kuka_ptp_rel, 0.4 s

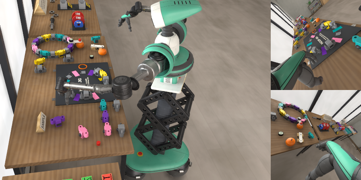R joints 121 95 -104 125 -114 76 -127, 445 -396 226, 0 1 -100, 93 -36 -1, 96, tips 15 -12 123, 21 106 124, 4 106 125, -13 107 122, -28 104 102. L joints 92 76 -96 76 129 -66 -76, 500 426 106, 1 -1 -100, -43 90 -2, 51, tips 15 -14 124, 23 -80 125, 6 -80 125, -10 -40 66, -21 -39 60. Torso joints 250. Base. Camera -190 1517 1187, 20 -76 -62, -95 -31 8

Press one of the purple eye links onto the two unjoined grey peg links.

L: PTP_REL {A1 0.91, A2 -2.62, A3 -3.17, A4 -18.87, A5 4.92, A6 -0.14, A7 -1.27}
L: GRIP(51.2)
